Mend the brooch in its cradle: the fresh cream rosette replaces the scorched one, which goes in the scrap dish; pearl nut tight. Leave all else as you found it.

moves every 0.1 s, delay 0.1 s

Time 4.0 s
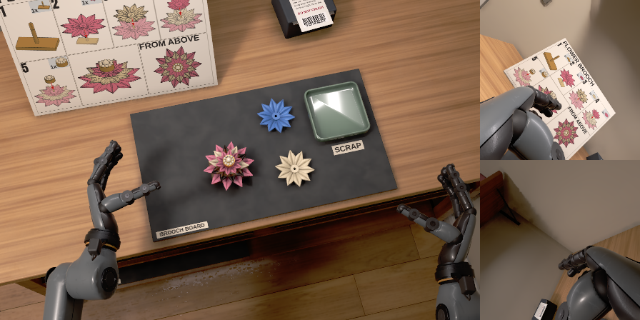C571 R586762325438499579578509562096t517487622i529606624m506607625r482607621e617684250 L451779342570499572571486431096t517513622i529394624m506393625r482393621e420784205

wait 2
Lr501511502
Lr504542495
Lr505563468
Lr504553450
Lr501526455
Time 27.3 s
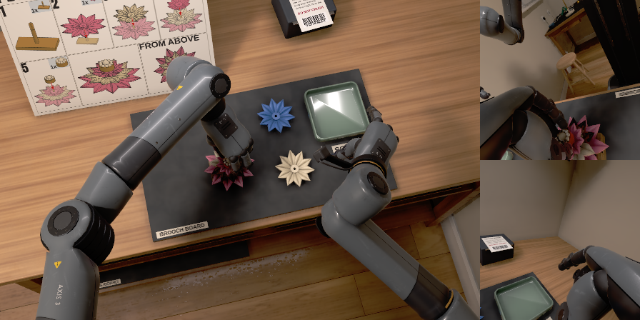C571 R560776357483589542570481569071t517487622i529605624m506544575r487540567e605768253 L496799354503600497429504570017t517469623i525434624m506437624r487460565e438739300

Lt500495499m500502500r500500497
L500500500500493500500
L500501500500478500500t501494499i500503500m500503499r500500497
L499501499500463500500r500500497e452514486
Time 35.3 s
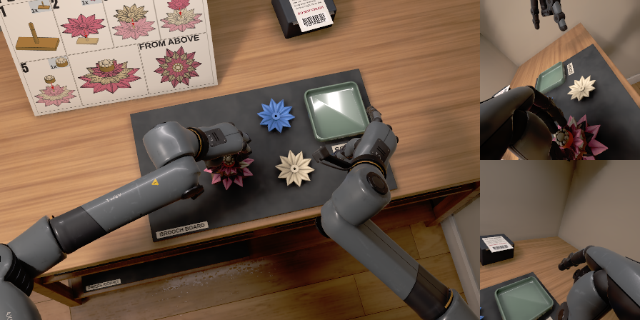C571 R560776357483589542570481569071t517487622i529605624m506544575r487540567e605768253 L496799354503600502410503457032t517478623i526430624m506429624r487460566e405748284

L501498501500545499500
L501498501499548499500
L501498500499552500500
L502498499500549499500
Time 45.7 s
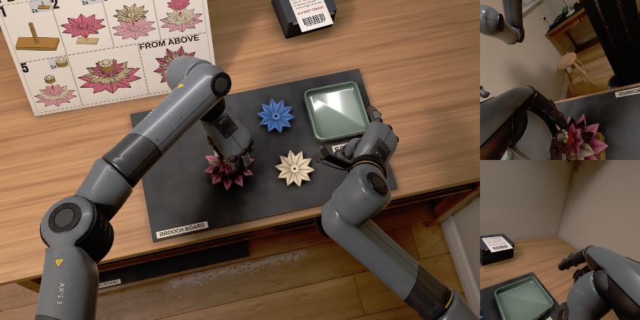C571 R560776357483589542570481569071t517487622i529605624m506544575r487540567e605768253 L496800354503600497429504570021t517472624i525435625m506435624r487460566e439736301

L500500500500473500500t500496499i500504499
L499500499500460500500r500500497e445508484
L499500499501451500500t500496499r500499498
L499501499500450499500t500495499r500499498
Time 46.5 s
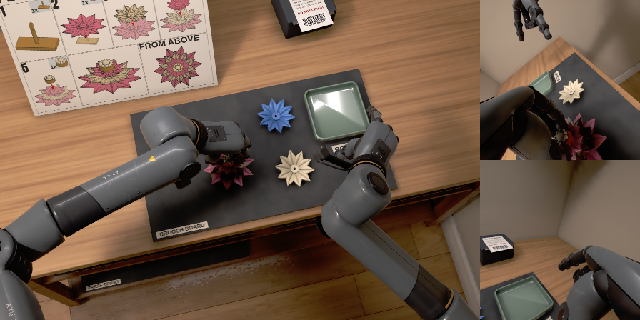C571 R560776357483589542570481569071t517487622i529605624m506544575r487540567e605768253 L496800354503600501407503463019t516471623i525436625m506436625r487459560e407740289

L501500499501456500500
L502500499501451500500
L502500500501446500500
L502500501500445500500
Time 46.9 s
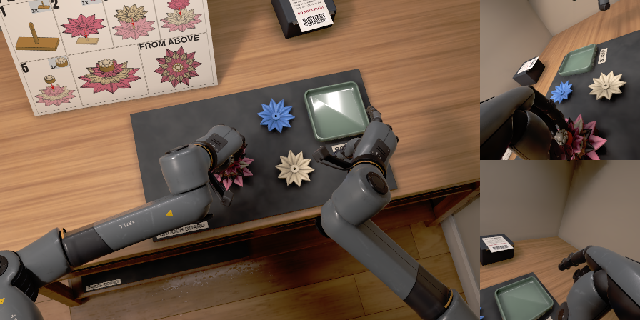C571 R560776357483589542570481569071t517487622i529605624m506544575r487540567e605768253 L496800353502600503454503411019t516471623i525436625m506437624r487459560e406752282

L501500501500445501500
L501500501500444502500e550514510
L501499501500449502500
L501499500500456502500e547503509
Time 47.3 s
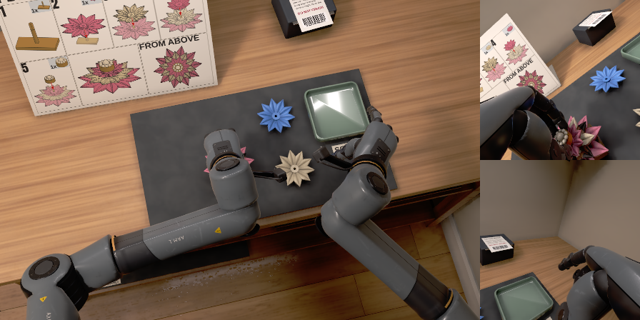C571 R560776357483589542570481569071t517487622i529605624m506544575r487540567e605768253 L497800354500600503534503406019t516471623i525436625m506437624r487459560e424763283

L500499499500469502500
L500498500500486501500
L500498500
Lt502496499
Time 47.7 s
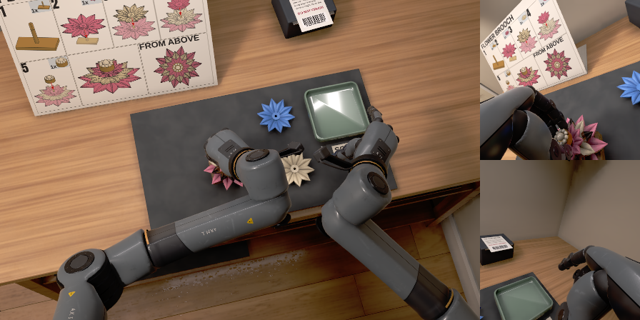C571 R560776357483589542570481569071t517487622i529605624m506544575r487540567e605768253 L497799354498600503566504425019t516471623i525436625m506437624r487459560e438764285

Lt502497500
hold
Lm500501500
L499497500t500496499r500500501
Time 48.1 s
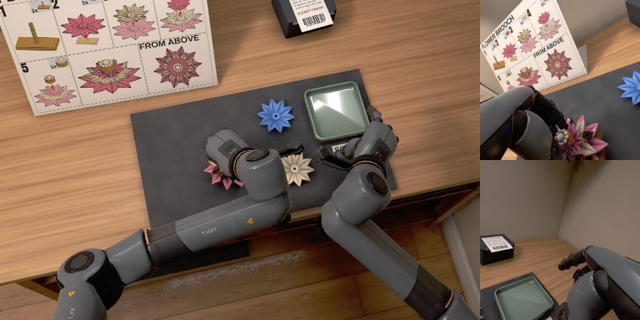C571 R560776357483589542570481569071t517487622i529605624m506544575r487540567e605768253 L497799354497600503566504425019t517472624i525436625m506437624r487459560e439764285

L499493500
L496489499502501500500
L491487498504503499500
L483491498506506497500
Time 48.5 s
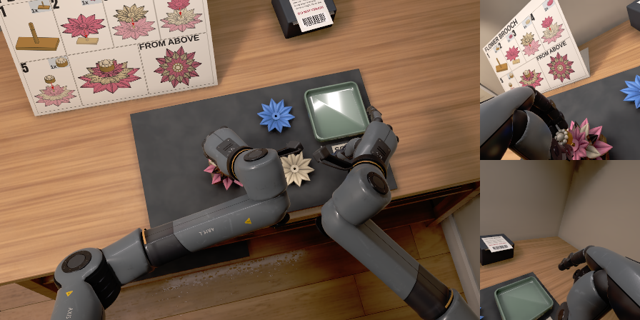C571 R560776357483589542570481569071t517487622i529605624m506544575r487540567e605768253 L495795354498600505565506424019t517472623i525436625m506437624r487459561e438764285

L475499498508510495500
R495501499500499500500t500505502i499490502 L471506497510511495500e451504478
R487503498499498501500t500511502i499484502 L470508497511511495500m500501499e450501474
R477506497498497502500i499485501 L470507497511512494500t500495499r500500499e452500471
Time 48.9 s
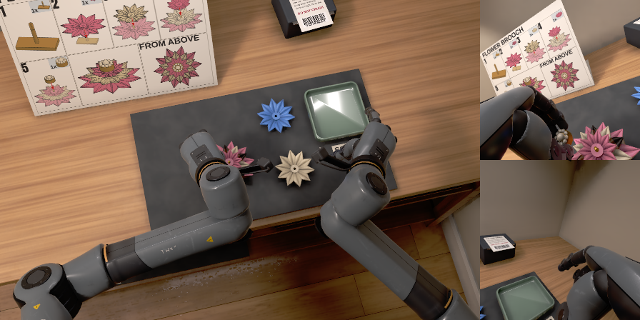C571 R558777357482589542569481569066t517489623i528600625m506544575r487540567e605768253 L485795354506598518554512416019t517472623i525436625m506437624r487459561e421766279

R467510496497496503500t500511501i499489500 L470507496511512495500e453497467
R460512496496495504500t500511500i499490500 L469507497511511495500e457493465
R456513495496495504500t500510500i499491500 L469509497511511494500m500502499r500500499e460490464
R454514495496494505500t500509500i500496500 L469514496510510495500
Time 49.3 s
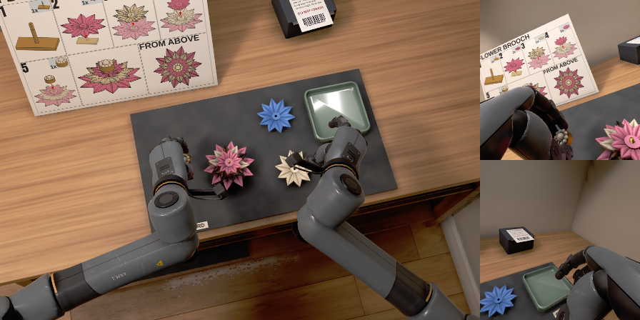C571 R543782355475590536566489575043t517504624i527584625m506544575r487540567e600771258 L472798353518593532539523411019t516472623i525436625m506437624r487459560e400764266

R454513495496494505500t500501500 L471522496507506496500
R455513494496494505500t500506500i499491499m500500499r500500499e479508514 L477525496504502497500
R455514494496494505500t500498500i500498500m500499500r500500501e480506514 L485521497502500499500
R457514495496494504500t500501500m500500501r500500501 L493512499t501497500i500502500m500501500
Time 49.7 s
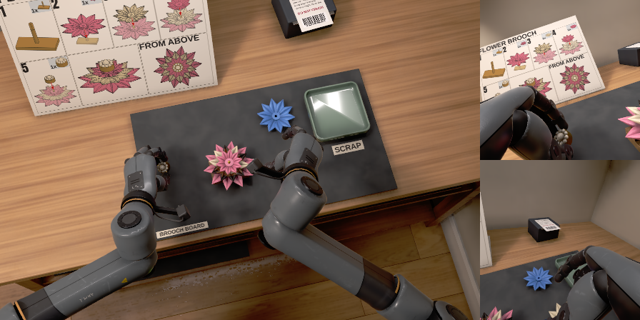C571 R522788353466590528559497580034t517510624i526577625m506544574r487540566e590776264 L461807351526589539533530410019t516472623i525436625m506437624r487459560e390762252

R460512496496494504500t499502499m500500501 L497505500r500500501
R466509496497495504500t500502500
R477506497498497503500t500503500r500500499 Lt500496499
R487504498t500502500
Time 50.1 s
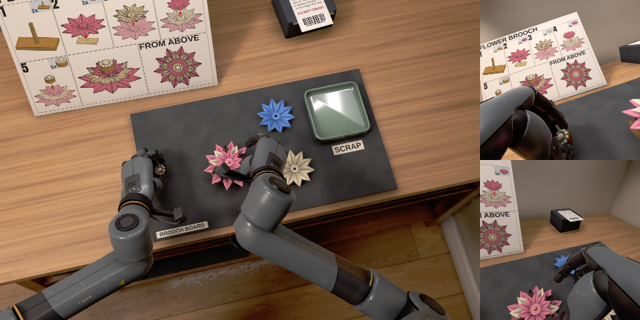C571 R505793351459589520553505585033t517511624i526579625m506544575r487540567e581779268 L459809351525588539533530411019t517472624i525436625m506437624r487459560e390763250

hold
hold
R500500500t500501500
hold
R499503501
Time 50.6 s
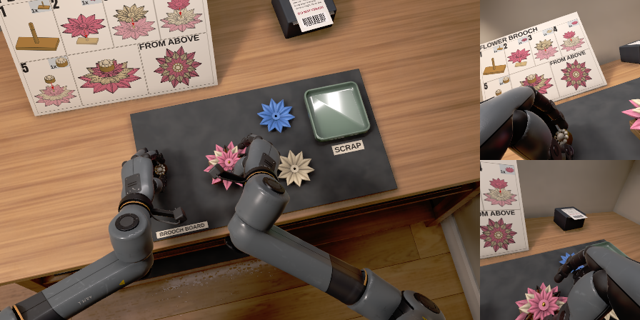C571 R503793351458589520552506585031t517513624i526579625m506544575r487540566e579780269 L460809351525588539533530411019t516472624i525436625m506437624r487459561e390763250

R496509504500501500500
R494514505500502500500
R494518506500503500500e495501502
R495517504
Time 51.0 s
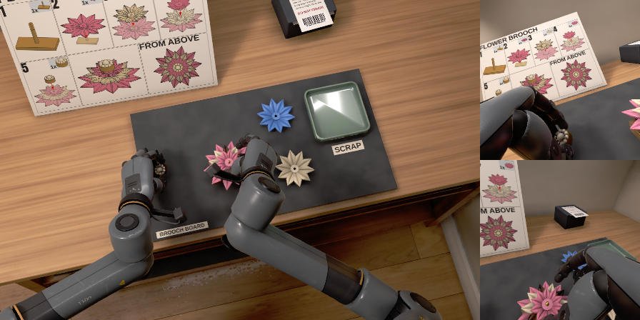C571 R501797352459589520554506584031t517514624i526579625m506544575r487540566e577781269 L460809351525588539533530411019t516472624i525436625m506437624r487459561e390763250

R497513502
R499509499500504500500
R500505498500511500500
R499502498500516500500
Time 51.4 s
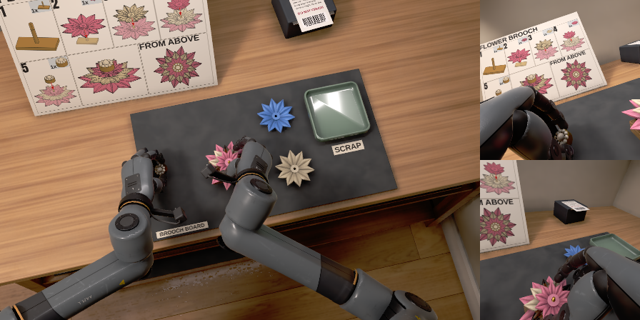C571 R500803354460589522557506582031t517514624i526579625m506544575r487540566e575781269 L460809351525588539533530411019t516472624i525436625m506437624r487459561e390763250

R498504499500518500500
R499504499500514500500
hold
Rt500505500i500495500
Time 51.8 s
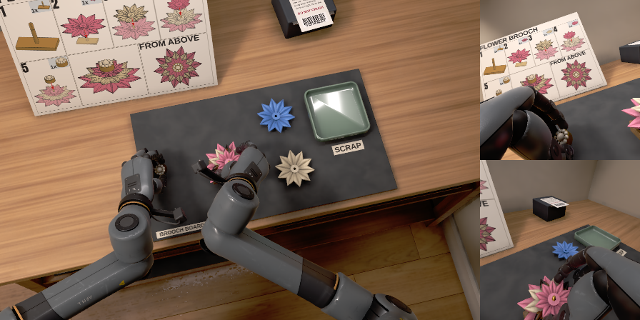C571 R500804353465589531574506567031t517514624i526579625m506544575r487540566e567784268 L459809351525588539533530411019t516472624i525436625m506437624r487459561e390763250

R500501500
Ri500494500
Rt500502499i500498499m500500499
Rt500505499i499495499m500500497r500500498
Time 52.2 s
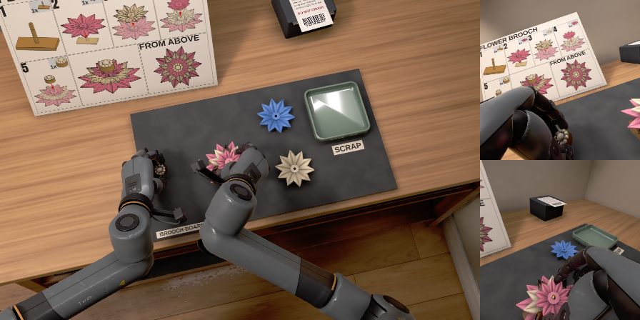C571 R500804353465588531575506566028t517515624i526576625m506544575r487540566e567784268 L460809351525588539533530411019t516472624i525436625m506437624r487459561e390763250

Rr500500497
Rt501506500i500495500m500500497
Rm500500497r500500497
hold
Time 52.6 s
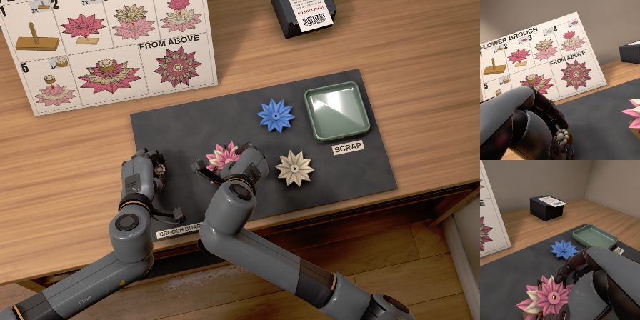C571 R500804353466589531575506566027t517516623i526575625m506544572r487540564e567784268 L460809351525588539533530411019t516472624i525436625m506437624r487459561e390763250

Rt500506499i499494499m500500497r500500497
hold
R500499501m500500497r500501498
R500494501
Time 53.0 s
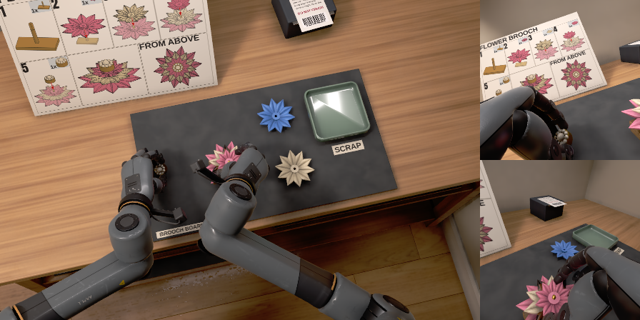C571 R500804353466589531575506566027t517516623i526575625m506544569r487540561e567784268 L460809351525588539533530411019t516472624i525436625m506437624r487459561e390763250

R500489500e500497505
R501486500e500497506
R499486506e496497509
R496486516e491495515
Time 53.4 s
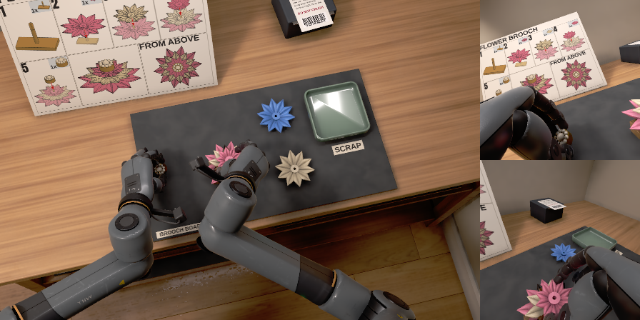C571 R500800353466589531575506566026t516517623i526574625m506544567r487541560e567783270 L460809351525588539533530411019t516472624i525436625m506437624r487459561e390762250

R494491528e488491520
R491499539e485488524
R490505545e482486525
R490507546e481485525
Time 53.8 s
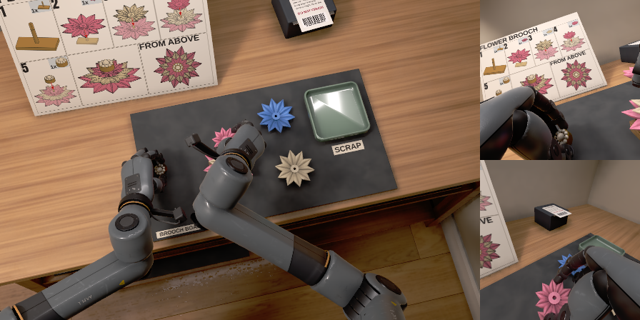C571 R497797365466589531575506566026t516517623i526574625m506544567r487541560e562779279 L460809351525588539533530411019t516472624i525436625m506437624r487459561e390762250

R492512540e483487521
R494522529e487491513
R496525517t502506500e492496505
R499521506
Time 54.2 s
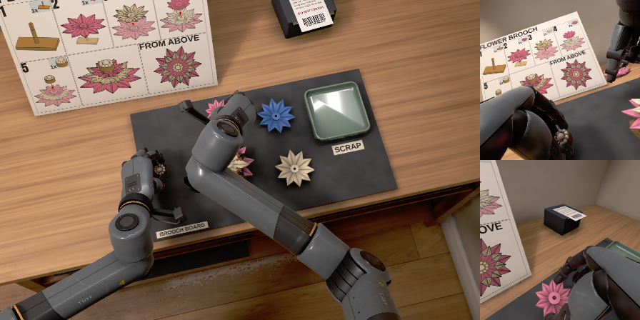C571 R494803382466589530575506566026t516517623i526574625m506544567r487541560e554774287 L459809351525589539533530411019t516472624i525436625m506437624r487459561e390763250

R500513500
hold
R500501500
hold
